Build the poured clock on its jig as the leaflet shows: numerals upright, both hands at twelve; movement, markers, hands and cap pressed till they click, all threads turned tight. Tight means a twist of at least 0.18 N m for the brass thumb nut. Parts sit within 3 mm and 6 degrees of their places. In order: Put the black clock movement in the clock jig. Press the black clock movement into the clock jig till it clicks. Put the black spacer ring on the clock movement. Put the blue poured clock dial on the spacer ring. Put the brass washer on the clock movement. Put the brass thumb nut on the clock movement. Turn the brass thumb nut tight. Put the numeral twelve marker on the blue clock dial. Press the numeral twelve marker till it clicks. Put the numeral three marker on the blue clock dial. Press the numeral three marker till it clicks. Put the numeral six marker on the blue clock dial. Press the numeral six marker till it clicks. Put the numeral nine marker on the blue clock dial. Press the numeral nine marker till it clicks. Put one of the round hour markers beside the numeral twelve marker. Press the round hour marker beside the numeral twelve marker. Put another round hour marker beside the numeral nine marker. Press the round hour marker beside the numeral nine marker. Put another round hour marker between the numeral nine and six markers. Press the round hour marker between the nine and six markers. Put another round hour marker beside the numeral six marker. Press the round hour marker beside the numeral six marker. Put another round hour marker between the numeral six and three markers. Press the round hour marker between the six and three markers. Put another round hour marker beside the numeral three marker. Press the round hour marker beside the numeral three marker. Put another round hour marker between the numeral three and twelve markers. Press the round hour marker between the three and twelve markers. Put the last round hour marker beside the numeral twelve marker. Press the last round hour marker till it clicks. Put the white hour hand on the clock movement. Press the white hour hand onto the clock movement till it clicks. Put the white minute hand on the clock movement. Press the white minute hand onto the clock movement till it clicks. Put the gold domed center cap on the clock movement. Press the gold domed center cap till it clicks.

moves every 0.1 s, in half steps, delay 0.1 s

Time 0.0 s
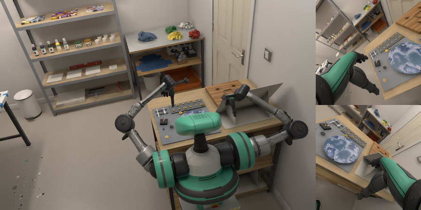C536 R584754563500600500482500598096t515488623i521606624m504606625r487607622l472604602e651745497 L494732574500600500517500401096t515512623i521394624m504394625r487393622l472396602e431716506

hold
R500482500
R500456500
R500430498
R498416498
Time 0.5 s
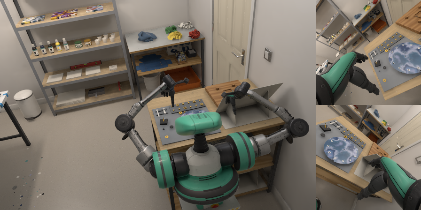C536 R584748564500600500482500598096t515488623i521606624m504606625r487607622l472604602e651740495 L494732574500600500517500401096t515512623i521394624m504394625r487393622l472396602e431716506

R498422498
R500436500
R500460500
R500482500
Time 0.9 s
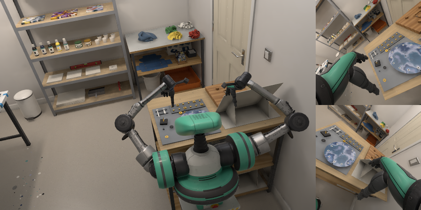C536 R584733563500600500482500598096t515488623i521606624m504606625r487607622l472604602e647726492 L494732574500600500517500401096t515512623i521394624m504394625r487393622l472396602e431716506

hold
hold
hold
R500500500 B500502499
B501506495
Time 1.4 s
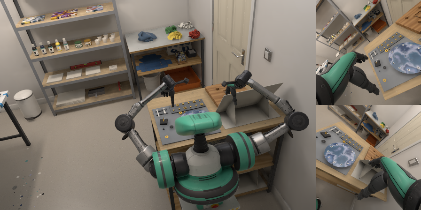C536 R584732563500600500482500598096t515488623i521606624m504606625r487607622l472604602e646724491 L494732574500600500517500401096t515512623i521394624m504394625r487393622l472396602e431716506

B502512490
B504519485
B505526480
B506532475
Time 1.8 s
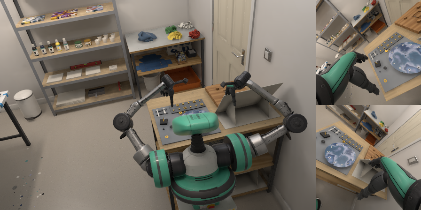C536 R582732561500600500485500599096t515488623i521606624m504606625r487607622l472604602e642724488 L493732575500600500514500401096t515512623i521394624m504394625r487393622l472396602e428716509

B507538471
B508543467
B509548462
B510553458
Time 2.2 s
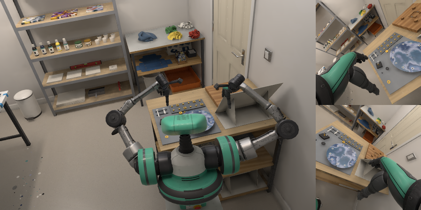C536 R575732557500600500494500600096t515488623i521606624m504606625r487607622l472604602e629724479 L487732578500600500505500400096t515512623i521394624m504394625r487393622l472396602e417716517

B512558455
L496500500 B513562452
B514565449
B514568447
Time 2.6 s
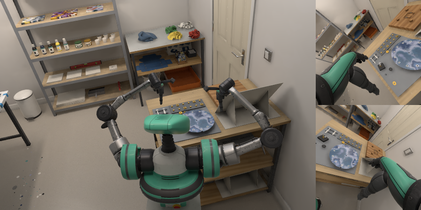C536 R563732551500600500507500600096t515488623i521606624m504606625r487607622l472604602e608724467 L479732584500600500492500400096t515512623i521394624m504394625r487393622l472396602e403716532

B515571445
B515573443
B516574442
B516574442
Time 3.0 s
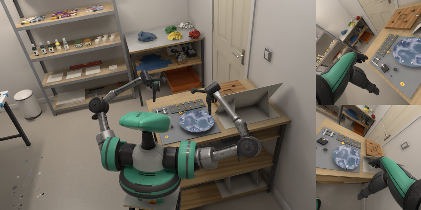C536 R548732546500600500523500597096t515488623i521606624m504606625r487607622l472604602e579724456 L470732592500600500476500403096t515512623i521394624m504394625r487393622l472396602e387716553

B516574442
B516574442
B516573442
B515572444
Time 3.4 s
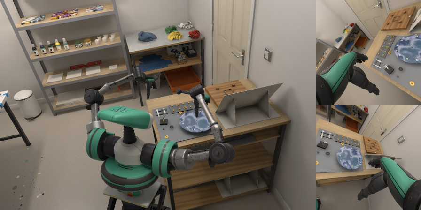C536 R532732543500600500539500592096t515488623i521606624m504606625r487607622l472604602e547725450 L463732602500600500459500409096t515512623i521394624m504394625r487393622l472396602e374716578

B514570446
B514567448
B513563450
B512560453
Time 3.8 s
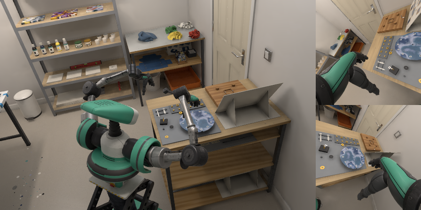C536 R516732544500600500553500585096t515488623i521606624m504606625r487607622l472604602e517725449 L457732613500600500446500416096t515512623i521394624m504394625r487393622l472396602e366716603

B511556456
B510551460
B509546464
B508541469
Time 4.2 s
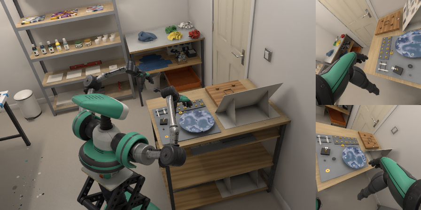C536 R504732546500600500563500577096t515488623i521606624m504606625r487607622l472604602e492724451 L454732621500600500436500423096t515512623i521394624m504394625r487393622l472396602e363716623

B507535473
B505529477
B504523482
B503516488
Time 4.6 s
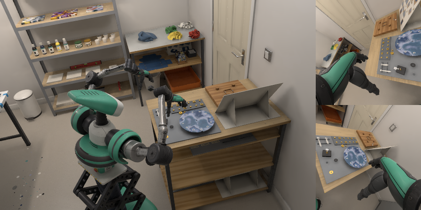C536 R497732548500600500569500572096t515488623i521606624m504606625r487607622l472604602e477724455 L453732627500600500430500429096t515512623i521394624m504394625r487393622l472396602e362716637

B502509493
B501505496
B503506496
B508513492
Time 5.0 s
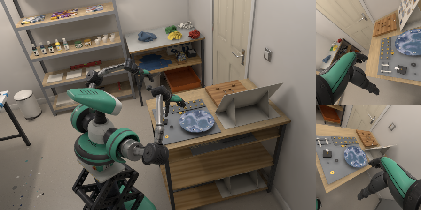C536 R496732548500600500571500571096t515488623i521606624m504606625r487607622l472604602e472724456 L454732628500600500429500430096t515512623i521394624m504394625r487393622l472396602e362716641

B514522487
B520530482
B525537478
B530544474
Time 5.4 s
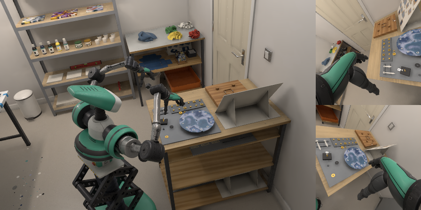C536 R494732554500600500574500568096t515488623i521606624m504606625r487607622l472604602e467725462 L455732636500600500426500433096t515512623i521394624m504394625r487393622l472396602e364716651

B533550470
B536554467
B538556465
B540558464
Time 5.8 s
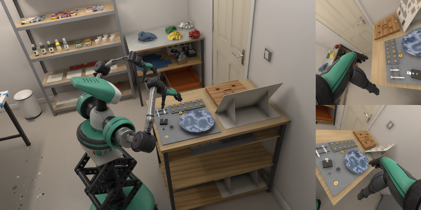C536 R491732569500600500579500561096t515488623i521606624m504606625r487607622l472604602e457724478 L460732654500600500420500440096t515512623i521394624m504394625r487393622l472396602e370716676

B540559464
B539558465
B537556466
B535552468
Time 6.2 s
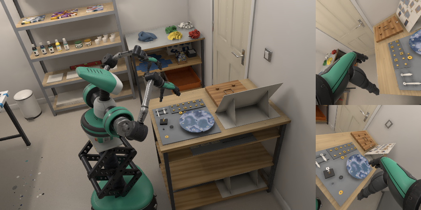C536 R490732586500600500585500552096t515488623i521606624m504606625r487607622l472604602e446725499 L467732674500600500414500449096t515512623i521394624m504394625r487393622l472396602e380716704

B531547471
B527541475
B523535479
B518527484
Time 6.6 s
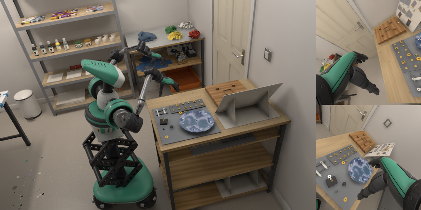C536 R490732600500600500589500545096t515488623i521606624m504606625r487607622l472604602e438724520 L475732689500600500410500456096t515512623i521394624m504394625r487393622l472396602e393716730

B512519489
B506510494
hold
hold
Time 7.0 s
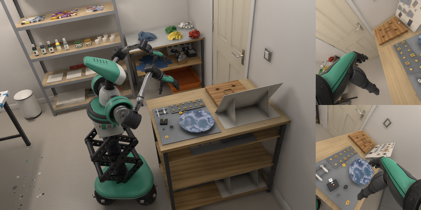C536 R490732604500600499590501543096t515488623i521606624m504606625r487607622l472604602e436724524 L477732693500600500409500458096t515512623i521394624m504394625r487393622l472396602e396716736

hold
hold
hold
hold
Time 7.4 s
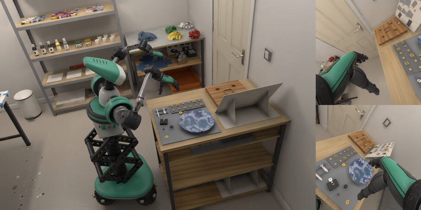C536 R490732603500600500590500543096t515488623i521606624m504606625r487607622l472604602e436724524 L477732692500600500409500458096t515512623i521394624m504394625r487393622l472396602e396716736

hold
hold
R498498499 L498496499
Re501506504 Le503508497
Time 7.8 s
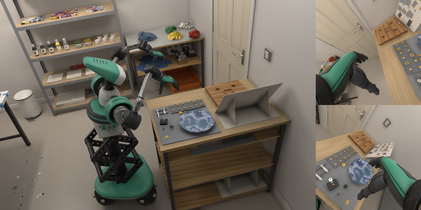C536 R490732603500600500590500543096t515488623i521606624m504606625r487607622l472604602e436724524 L477732692500600500409500458096t515512623i521394624m504394625r487393622l472396602e396716736

Re502514507 Le508516496
Re505520510 Le512524496
Re503516510 L503498499e510518495
R500500500 L500502500e508514496
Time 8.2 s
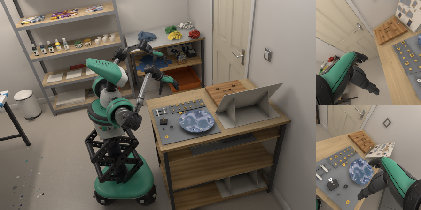C536 R490733603500600500590500543096t515488623i521606624m504606625r487607622l472604602e437727525 L477732693500600500409500458096t515512623i521394624m504394625r487393622l472396602e397719735

L498498499
R498498499
hold
R500500500
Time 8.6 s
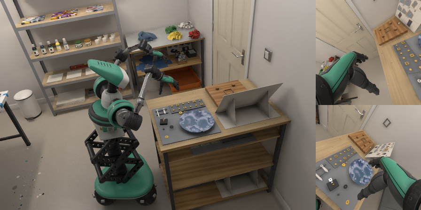C536 R490732603500600500590500543096t515488623i521606624m504606625r487607622l472604602e437728526 L477732692500600500409500458096t515512623i521394624m504394625r487393622l472396602e398721735

hold
E503500
E520502
E546504
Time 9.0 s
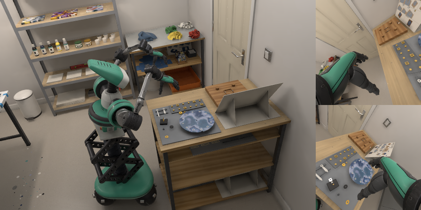C536 R490732603500600500590500543096t515488623i521606624m504606625r487607622l472604602e437728526 L477732692500600500409500458096t515512623i521394624m504394625r487393622l472396602e398721735

E568506
E572506
E553504
hold
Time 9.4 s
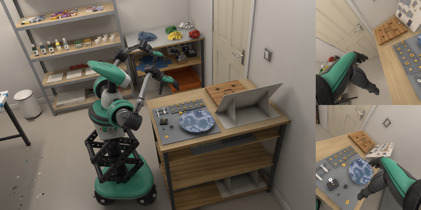C536 R490732603500600500590500543096t515488623i521606624m504606625r487607622l472604602e437728526 L477732692500600500409500458096t515512623i521394624m504394625r487393622l472396602e398721735

hold
hold
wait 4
Lr500501500
Li501500500m501500500r500518501l500505503
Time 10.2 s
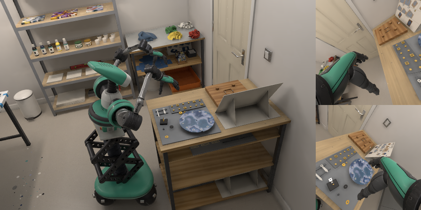C536 R490732603500600500590500543096t515488623i521606624m504606625r487607622l472604602e437728526 L477732692500600500409500458096t515512623i521394624m504394625r487393622l472396602e398721735

Li502500500r501548490l503533506
Li502500500m502500500r502562461l507560489
Lr502542450l507556459
Lr501515460l502527455
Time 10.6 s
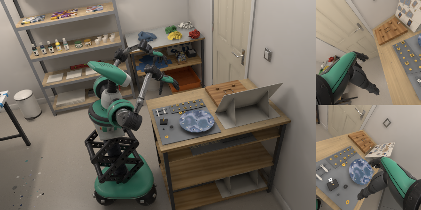C536 R490732603500600500590500543096t515488623i521606624m504606625r487607622l472604602e437728526 L477732692500600500409500458096t515512623i523395624m506394625r489454596l477447600e398721735

hold
Ll501499493
R500502497 L500502497t500498501i500505501m500502500r501500497l501500496
R499516482500506500500 L499514476500506500500t500493501i500511501m500508500
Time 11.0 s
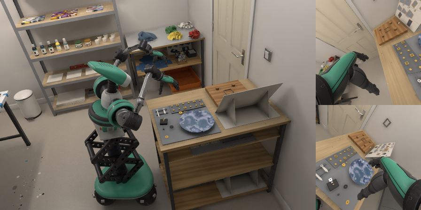C536 R490732603500600500590500543096t515488623i521606624m504606625r487607622l472604602e437728526 L477732692500600500409500458096t515512623i523395624m506394625r490460568l479461563e398721735

R500534462500512500500 L500528449500510500500t500489501i501507501m500512500
R499552443500518500500 L500542423500514500500t500493501i501505500m500511500
R499562433500522500500 L500548410500518500500t500495500i500504500m500505500
R500568429499524502500 L499552408500520500500t500496501i500502500e529504480
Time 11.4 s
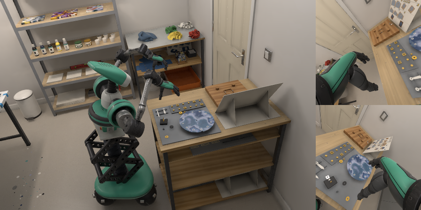C536 R490740594500600500594500534096t515488623i521606624m504606625r487607622l472604602e439739522 L477739681500600500406500465081t515502625i524405626m506406625r491460566l479461560e401722734

R499568433499522502500 L500552410500518500500t500484501i499507501m500506500r499500498l500500498e530502475
R499556446497518500500e528610512 L500544426500514500500t499500500i500499500m500501500r499500500l500499500e529504477
R499544456497516500500e491564498 L500534442499512502500t500492500i500504500m500505500r500500499l500500499e523504480
R498536460496514502500e471538485 L497526452497510500500t500506499i500498499m500497500r500500501l500500501
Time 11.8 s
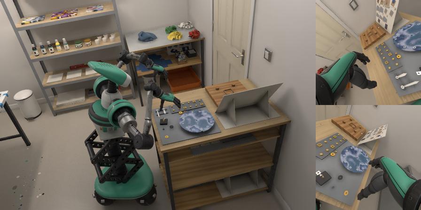C536 R490753581500600501598500519096t515488623i521606624m504606625r487607622l472604602e448766523 L477749664500600501403500477070t515495625i523409626m506410625r490460565l479461559e407723729

R498538458497514500500e464538484 L497530449498512499500
R500546449497516500500e457546486 L499538433500514500500m500497500
R502554440499520502500e450556489 L500548416500516500500
R500550446500518500500e452550493 L499552408500518500500
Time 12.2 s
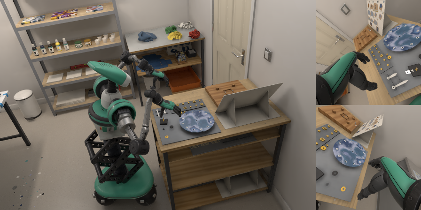C536 R489762572500600500600500508096t515488623i521606624m504606625r487607622l472604602e440776520 L476756651500600500401500486075t515498625i523408625m506408625r490460566l478461560e412724724

R498538460500514500500e461536495 L499554408500520500500
R499518479e477514497 L500552410498520499500
Re493504499 L498554412498518499500
R499500502 L500562416498518499500
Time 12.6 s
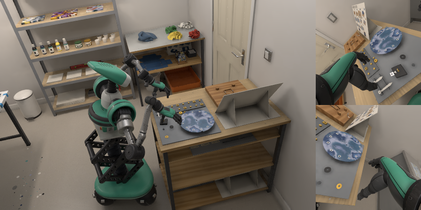C536 R489769564500600501600500500096t515488623i521606624m504606625r487607622l472604602e432784519 L475767632500600500400500500075t515498625i523408625m506408625r490460566l478461560e420726714

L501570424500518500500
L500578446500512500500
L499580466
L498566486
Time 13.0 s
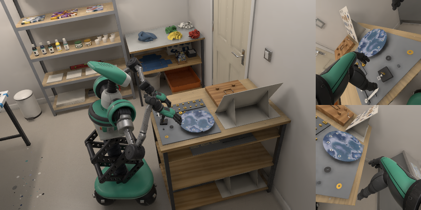C536 R489769564500600500600500500096t515488623i521606624m504606625r487607622l472604602e432784519 L475783618499600501401499510075t515498625i523408625m506408625r490460566l478461560e426731704

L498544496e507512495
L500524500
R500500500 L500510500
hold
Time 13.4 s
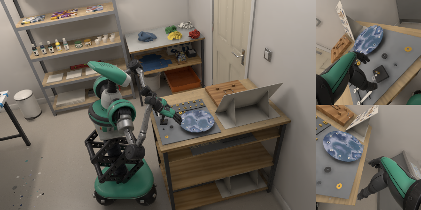C536 R489769565500600500600500500096t515488623i521606624m504606625r487607622l472604602e432784519 L475791616500600500401500510075t515498625i523408625m506408625r490460566l478461560e428734702

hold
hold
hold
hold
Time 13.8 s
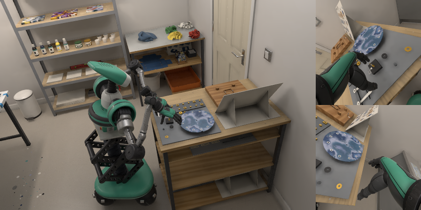C536 R489769565500600500600500500096t515488623i521606624m504606625r487607622l472604602e432784519 L475791616500600500401500510075t515498625i523408625m506408625r490460566l478461560e428734702

hold
L521498499500490500500
L541498497500480500500
L543500494500480500500
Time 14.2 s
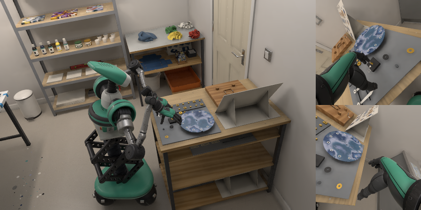C536 R489769565500600500600500500096t515488623i521606624m504606625r487607622l472604602e432784519 L478791616500600500400500506075t515498625i523408625m506408625r490460566l478461560e429735701

L533500493500484500500
L520500498498490499500
hold
L502498501
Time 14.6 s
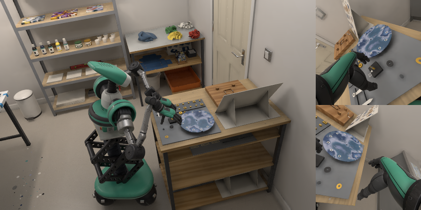C536 R489769565500600500600500500096t515488623i521606624m504606625r487607622l472604602e432784519 L484791615499600500400499496075t515498625i523408625m506408625r490460566l478461560e430736696

hold
hold
hold
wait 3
L512500502500488500500
